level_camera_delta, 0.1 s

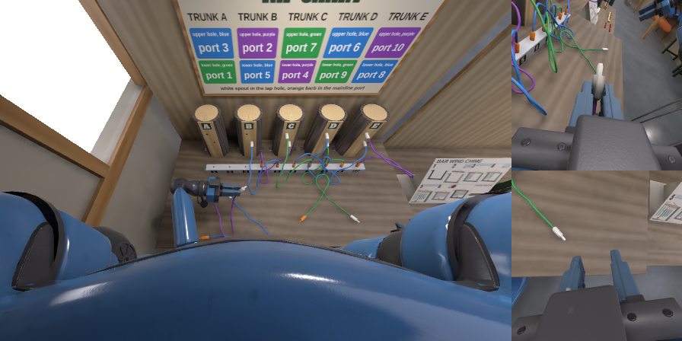R 548 643 117, 22 84 50, 91 -36 19, 36. L -76 670 261, 97 24 2, 9 -28 -95, 15. Base. Head 0 62. Camera 1738, 0 88 47, 100 0 0

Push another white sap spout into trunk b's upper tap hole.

R500500500 L513452519516504487485 B500500500
